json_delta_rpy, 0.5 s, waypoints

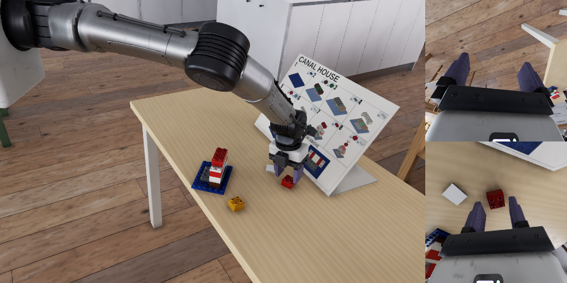R 72 -806 44, 1 -18 -98, -58 -80 14, 46. L 521 177 300, 7 -6 -100, 7 -100 7, 94. Base. Camera -675 -606 640, 83 3 -56, 6 -100 5

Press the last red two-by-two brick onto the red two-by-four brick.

{"right": {"position": {"x": 1.4, "y": -6.8, "z": -23.3}, "rotation": {"roll": 10.1, "pitch": 0.1, "yaw": 0.1}, "grip": 0.50}, "left": {"position": {"x": 0.1, "y": 0.2, "z": 0.1}}, "base": {"forward": -0.2, "left": 0.3, "turn_left": 0.0}}
